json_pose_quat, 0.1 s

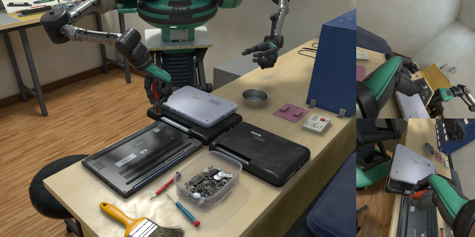R 433 -118 97, 9 -12 -99, -28 95 -14, 10, tips 16 33 124, 24 58 125, 7 57 125, -10 43 56, -22 42 51. L 363 211 207, 37 -93 -2, -93 -36 -3, 42, tips 15 -18 124, 23 -75 126, 6 -75 125, -10 -40 66, -21 -39 60. Base. Camera 1373 -137 584, -85 8 -51, 11 99 -2
{"right": {"position": [0.433, -0.118, 0.097], "rotation": [0.038, -0.143, 0.987, -0.066], "gripper": 0.010, "thumb": [0.016, 0.033, 0.124], "index": [0.024, 0.058, 0.125], "middle": [0.007, 0.057, 0.125], "ring": [-0.010, 0.043, 0.056], "little": [-0.022, 0.042, 0.051]}, "left": {"position": [0.363, 0.211, 0.207], "rotation": [0.385, 0.584, -0.412, 0.584], "gripper": 0.042, "thumb": [0.015, -0.018, 0.124], "index": [0.023, -0.075, 0.126], "middle": [0.006, -0.075, 0.125], "ring": [-0.010, -0.040, 0.066], "little": [-0.021, -0.039, 0.060]}, "base": [0.000, 0.000, 0.000]}

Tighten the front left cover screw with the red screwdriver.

{"right": {"position": [0.432, -0.117, 0.096], "rotation": [0.050, -0.370, 0.926, -0.052], "gripper": 0.001, "thumb": [0.017, 0.049, 0.119], "index": [0.022, 0.049, 0.122], "middle": [0.006, 0.052, 0.124], "ring": [-0.010, 0.044, 0.056], "little": [-0.021, 0.042, 0.050]}, "left": {"thumb": [0.015, -0.018, 0.125], "ring": [-0.010, -0.041, 0.066]}}
